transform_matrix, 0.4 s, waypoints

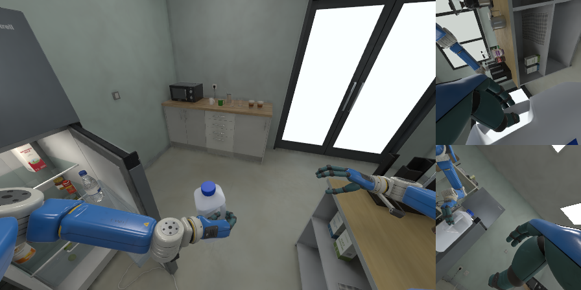R 501 -460 1181, 35 72 -60, 26 54 80, 72, tips 15 3 124, 21 91 125, 4 90 125. L 452 -57 1112, 81 -30 -50, 34 94 -1, 14, tips 15 -32 124, 21 -61 125, 5 -61 125. Base. Head -6 32. Camera 144 -8 1603, 85 -8 -53, -10 -100 0
right matrix: -0.898 0.265 0.352 0.501 0.441 0.542 0.716 -0.460 -0.001 0.797 -0.603 1.181; gripper: 0.072; thumb: 0.015 0.003 0.124; index: 0.021 0.091 0.125; middle: 0.004 0.090 0.125
left matrix: -0.469 0.343 0.814 0.452 0.166 0.939 -0.300 -0.057 -0.867 -0.005 -0.498 1.112; gripper: 0.014; thumb: 0.015 -0.032 0.124; index: 0.021 -0.061 0.125; middle: 0.005 -0.061 0.125
base: 0.000 0.000 0.000
head: -0.099 0.550

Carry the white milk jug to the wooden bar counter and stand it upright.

right matrix: -0.898 0.265 0.352 0.500 0.441 0.539 0.718 -0.465 0.001 0.799 -0.601 1.179; gripper: 0.073
left matrix: -0.466 0.344 0.815 0.451 0.173 0.939 -0.297 -0.062 -0.868 0.002 -0.497 1.113; gripper: 0.000; thumb: 0.015 -0.068 0.107; index: 0.020 -0.036 0.114; middle: 0.005 -0.049 0.119
base: 0.013 0.002 -0.124
head: -0.100 0.551
